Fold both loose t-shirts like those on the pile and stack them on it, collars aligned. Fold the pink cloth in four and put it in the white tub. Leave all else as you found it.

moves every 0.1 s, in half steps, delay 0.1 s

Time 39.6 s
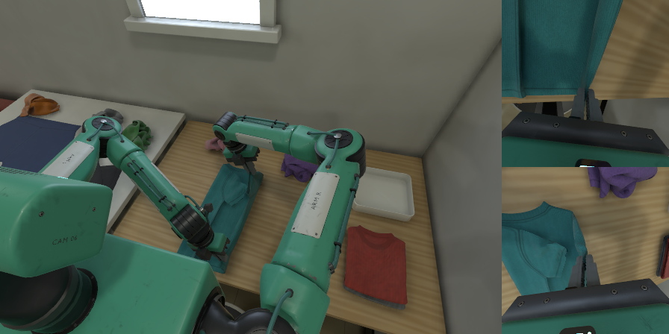C551 R490688398532594490590466473005e540609346 L467706326532594490591466474005e381629388

R443504512497500486500 L480498503497500486500
R444508514497500486500 L480500503497500486500
R448514513497498486500 L482502502495500487500
R452520512497498486500 L484504504495500487500
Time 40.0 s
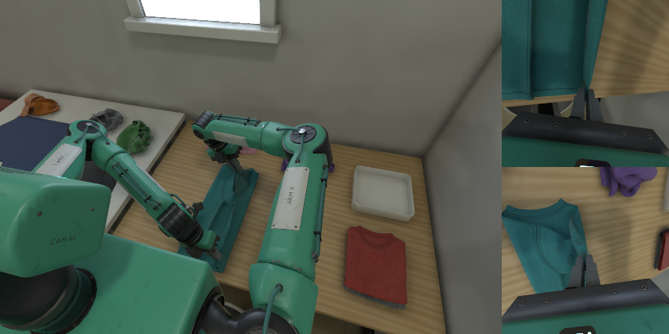C551 R478689401541590487586457474004e524612352 L463705328541590488587457475005e369632388

R455526509497500486500 L484506504497500486500
R457528509497500488500e418526508 L486508501497500486500
R463530507499500488500 L488508501497500488500
R467532508499500488500 L490510501497500488500
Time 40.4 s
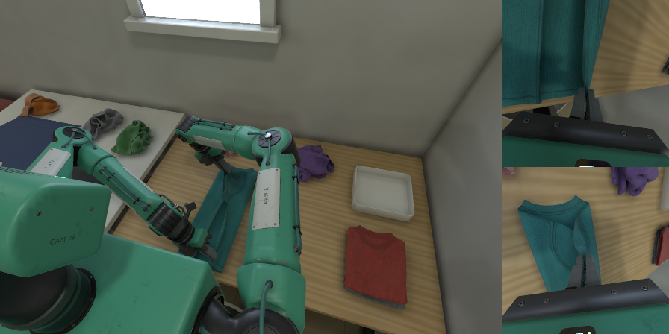C551 R467694404550585484582448476004e506617355 L459707329550585485582447476005e357635385

R473536507498500490500 L492512500498500490500
R474536504498498490500 L492512500498500490500e470506489
R480536503498498492500 L494512500498500490495
R482536502498500492500 L496512499498500492500
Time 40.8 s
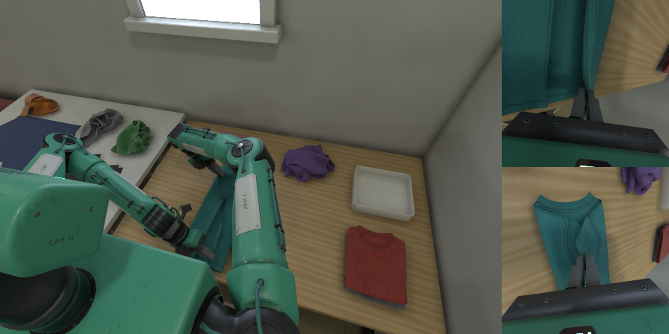C551 R461702406557580483577440478004e491624354 L457709329557581483577441478005e349638382

R486538503500500492500 L496514499498500492500
R488534501e458562480 L498512499499500494500
R496520499500500498500e477552483 L498506499499500496500
R505506497500500498500
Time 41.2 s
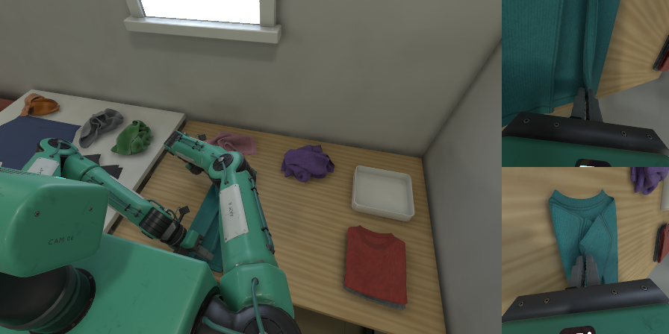C551 R457710407561577482574436479004e480635351 L455712330561577482574436478004e344641380

L501500498
hold
hold
L501498498
